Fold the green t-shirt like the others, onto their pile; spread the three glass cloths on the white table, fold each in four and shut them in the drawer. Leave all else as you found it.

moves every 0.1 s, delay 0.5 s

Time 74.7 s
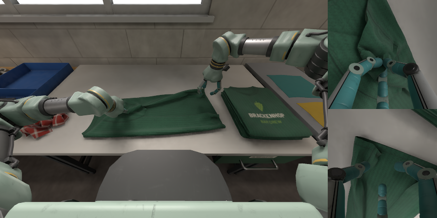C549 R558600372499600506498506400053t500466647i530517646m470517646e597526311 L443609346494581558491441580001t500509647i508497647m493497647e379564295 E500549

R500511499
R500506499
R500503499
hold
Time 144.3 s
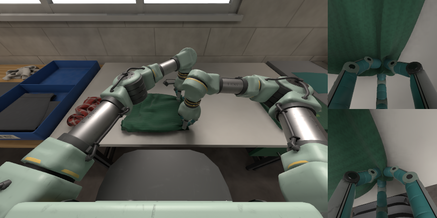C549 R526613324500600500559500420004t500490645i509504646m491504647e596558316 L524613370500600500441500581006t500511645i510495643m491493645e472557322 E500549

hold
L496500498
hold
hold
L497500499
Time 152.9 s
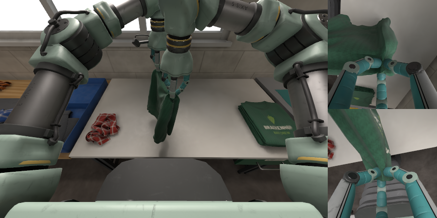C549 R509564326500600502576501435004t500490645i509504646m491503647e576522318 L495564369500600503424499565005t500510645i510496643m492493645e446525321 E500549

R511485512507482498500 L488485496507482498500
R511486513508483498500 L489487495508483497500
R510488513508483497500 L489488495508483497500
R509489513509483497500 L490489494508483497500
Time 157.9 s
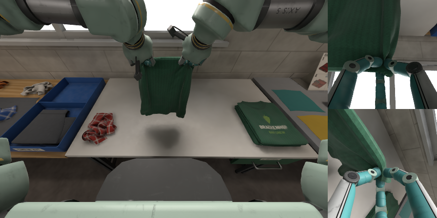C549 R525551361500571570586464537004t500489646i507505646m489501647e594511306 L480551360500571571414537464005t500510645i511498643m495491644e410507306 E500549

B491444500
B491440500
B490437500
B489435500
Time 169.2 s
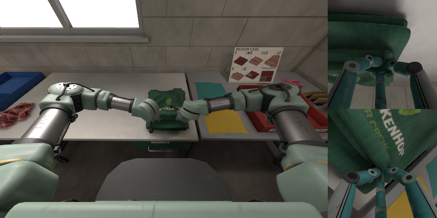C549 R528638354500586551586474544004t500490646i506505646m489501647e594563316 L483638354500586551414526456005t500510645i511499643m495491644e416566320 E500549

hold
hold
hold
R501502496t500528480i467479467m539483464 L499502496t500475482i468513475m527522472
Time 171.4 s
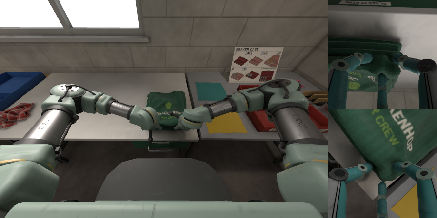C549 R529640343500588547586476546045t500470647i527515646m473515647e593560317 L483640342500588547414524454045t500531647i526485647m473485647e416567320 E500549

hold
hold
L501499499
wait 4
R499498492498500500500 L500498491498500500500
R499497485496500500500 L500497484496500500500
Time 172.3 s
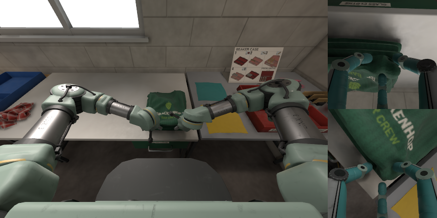C549 R529640342500588547586476546045t500470647i527515646m473515647e593560317 L483640342500588547414524454045t500531647i526485647m473485647e417567320 E500549

R500494478492502501500 L499494478492501500500
R501490476489504502500 L499490476489502501500
R502485481487509503500 L496484481488505502500
R504480488488514504500 L493479488488507502500
R507474495489518505500 L488474495489509503500
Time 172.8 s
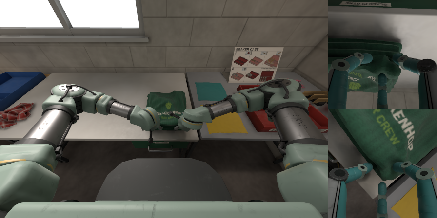C549 R529640342500588547586476546045t500470647i527515646m473515647e593560317 L483641342500589546414524454045t500531647i526485647m473485647e417567320 E500549

R509470498490519506500 L485470498490510503500
R511469499490520506500 L483469499490511503500
R512471499491520506500 L482470499491511503500
R513475500492521504500 L482476500491510502500
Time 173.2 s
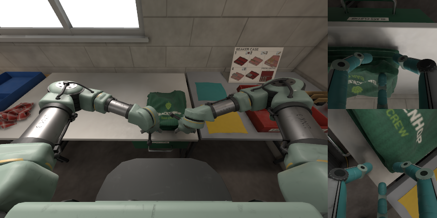C549 R529638335500593537588482545045t500470647i527515646m473515647e594559316 L483638335500593537413519454045t500531647i526485647m473485647e416564320 E500549

R512480502493521503500 L483480502492510502500
R513484505493521502500 L483484505493511501500
R514486507493522502500 L482486507493511501500
R517486510494522502500 L480486509494511501500
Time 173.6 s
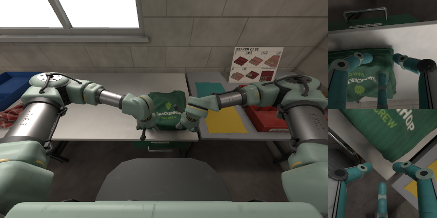C549 R531630333500597526596492527045t500470647i527515646m473515647e599555314 L479630333501597526408511462045t500531647i526485647m473485647e411555319 E500549

R518486511494522502500 L479486511494511501500
R520486513494522503500 L477487513494511502500
R522487514494522502500 L476487514494511501500
R523488516494521502500 L474487515494511501500
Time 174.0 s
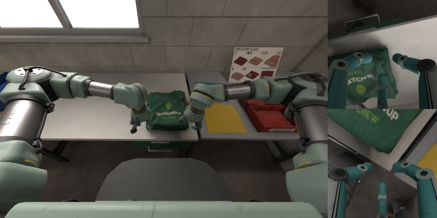C549 R536622334501599516600498502045t500470647i527515646m473515647e604552311 L472623334501599516404505474045t500531647i526485647m473485647e403549315 E500549

R523488516494521502500 L473488516494510501500
R521490514495518502500 L476490514494509501500
R516491511496515502500 L481491511496507501500
R511494507 L489494506497505501500
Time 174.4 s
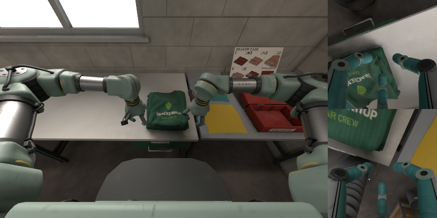C549 R541619338502600509598500480045t500470647i527515646m473515647e606551309 L467619337501600510401503484045t500531647i526485647m473485647e399548313 E500549

hold
R502498500 L498498500
hold
hold
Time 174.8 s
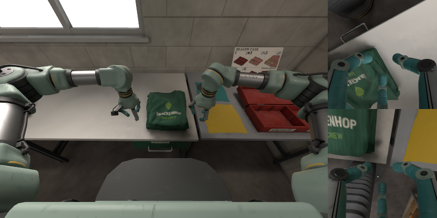C549 R549615343501600502591500458045t500470647i527515646m473515647e610550307 L458616342501600502400501495045t500531647i526485647m473485647e395547310 E500549

hold
B506500500
B517500500
B529500500
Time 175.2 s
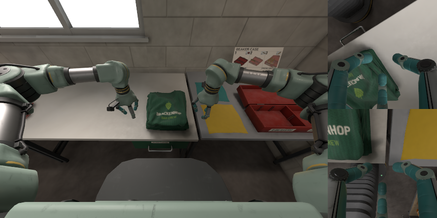C549 R551614345500600500587500451045t500470647i527515646m473515647e611549306 L455614344500600500400500500045t500531647i526485647m473485647e394546310 E500549

B537500500
B540500500
B539500500
B533500500
B523500500
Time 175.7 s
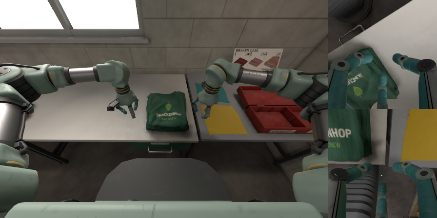C548 R551614346500600501587501451045t500470647i527515646m473515647e610550308 L455614345500600500400500500045t500531647i526485647m473485647e394547311 E500549

B511500500
hold
hold
hold
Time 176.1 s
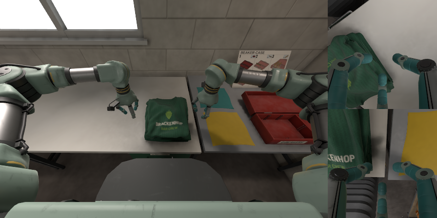C549 R551615344500600499587500451045t500470647i527515646m473515647e611549304 L455615343500600499400500500045t500531647i526485647m473485647e394546307 E500549

hold
L500501504
hold
hold
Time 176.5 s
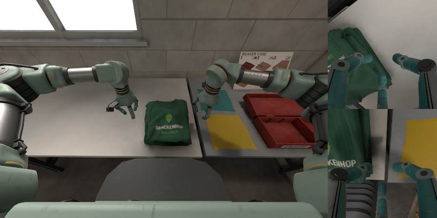C549 R551614344500600500587500451045t500470647i527515646m473515647e611549305 L455614343500600500400500500045t500531647i526485647m473485647e394546309 E500549

hold
hold
hold
hold
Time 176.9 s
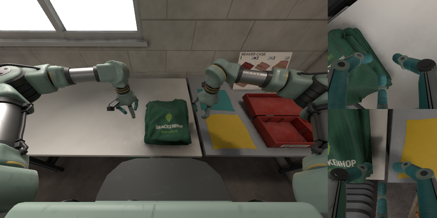C549 R551614345500600500587500451045t500470647i527515646m473515647e610549306 L455615344500600500400500500045t500531647i526485647m473485647e394546310 E500549

R499499499500501500500 L507500503500501500500t500502500i502499500m498499500
R499499497500503500500 L516500507500503500500t500511500i510494500m491495500
R499499494500505500500 L528500512500506500500t500514500i513493500m488493500
R499499493500508500500 L537501516500507500500i510494500
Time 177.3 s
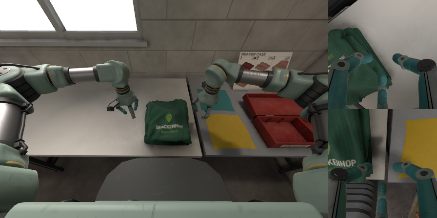C549 R551614345500600500587500451045t500470647i527515646m473515647e611549306 L455614344500600500400500500045t500531647i526485647m473485647e394546310 E500549

R498499492500509500500 L542502519500509500500
R498499492500510500500 L545503520501509500500
R497499491500510500500 L545504521501510500500
R497499491500511500500 L545505520501511500500
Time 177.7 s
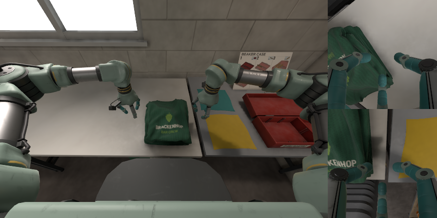C549 R551614344500600500586500449045t500470647i527515646m473515647e611549306 L458615346500600500400500501056t500537647i531482647m469482647e396546311 E500549

R496498490500512500500 L545505520501512500500
R496498489500514500500 L544507518501513500500
R496498487500516500500 L542510514501513499500
R495499485500518500500 L538512509500513499500
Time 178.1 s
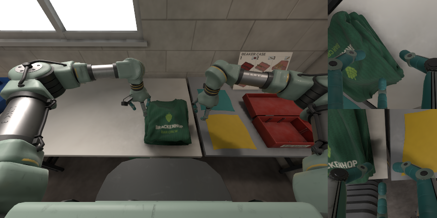C549 R550614342500600500581500441045t500470647i527515646m473515647e611550306 L471616352500600499401500511073t500545647i538478647m462478647e408548317 E500549

R494499484500520500500 L531515504
R494499483500521500500 L525518501501505500500
R494499483500522500500 L519521500
R494499484500521500500 L515523499
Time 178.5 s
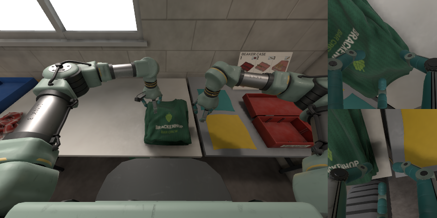C549 R549614339500600500572500430045t500470647i527515646m473515647e611551305 L486618359499600500403500524073t500545647i538478647m462478647e424551323 E500549

R494499486500518499500 L510521499
R495499489500514499500 L505518498
R496498492500509500500 L502517499
L500519498
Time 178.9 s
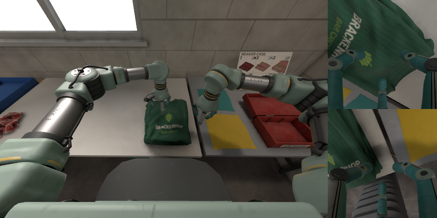C549 R548614334500600500555500416045t500470647i527515646m473515647e612553305 L496623361500600500406500534073t500545647i538478647m462478647e435555325 E500549

L499520499
L499519499
L499517499
R499499499 L499513498
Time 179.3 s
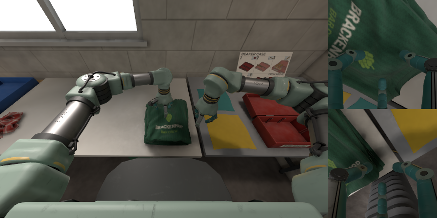C549 R546615331500600500537500407045t500470647i527515646m473515647e612555305 L500630361500600500406500534073t500545647i538478647m462478647e439561325 E500549

L499510498
L499507498
L499504499
hold
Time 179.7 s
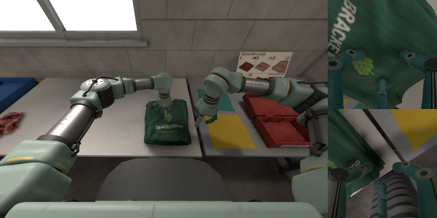C549 R546614330500600500535500406045t500470647i527515646m473515647e612555305 L500637361500600500406500534073t500545647i538478647m462478647e440565325 E500549

Lt500501500i501500500m499499500
hold
hold
hold
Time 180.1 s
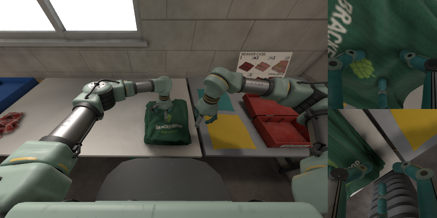C549 R546614330500600500535500406045t500470647i527515646m473515647e612555305 L500641361500600500406500534073t500545647i538478647m462478647e441568324 E500549

Lm498500500
R498498499
hold
Li502499500
Lm499499500
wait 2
L498493499
L498484500
L495473503
L491465507i500501500
L482469514i499501500m501500500
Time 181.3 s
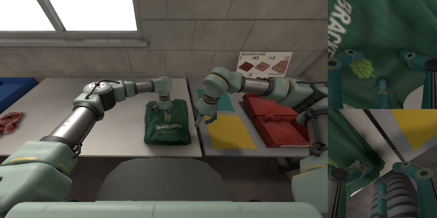C549 R546614330500600500535500406045t500470647i527515646m473515647e612555305 L500641361500600500406500534074t500545646i539477646m461478646e441568324 E500549

L475478522
L469488528i499500500
L467493531
L467501530
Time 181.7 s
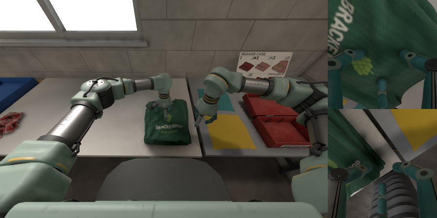C549 R546614330500600500535500406045t500470647i527515646m473515647e612555305 L499636362500600500406500534075t500545646i540477646m460477646e440566324 E500549

L470507526
L478514518500500500500
L487518510
L494520504
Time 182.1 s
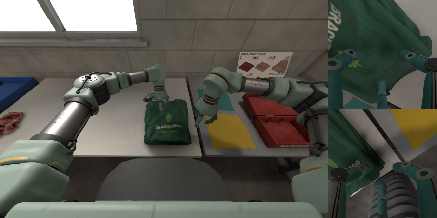C549 R546614330500600500535500406045t500470647i527515646m473515647e612555305 L492629369500600500406500534074t500545647i539478646m461477647e437561325 E500549

L497518501
L499516499
L499513498
L500510498
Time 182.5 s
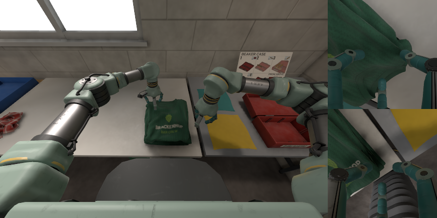C549 R546614330500600500535500406045t500470647i527515646m473515647e612555305 L483632377500600500406500534074t500545647i539477646m461477647e437563324 E500549

L499508498
hold
hold
hold
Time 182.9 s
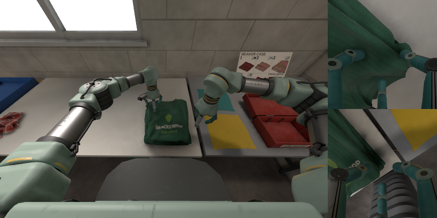C549 R546614330500600500535500406045t500470647i527515646m473515647e612555305 L482638379500600500406500534074t500545647i539477646m461477647e438568324 E500549

R499499499 L499491498
L499479498t500499500
L498463498i500500501
L496452496
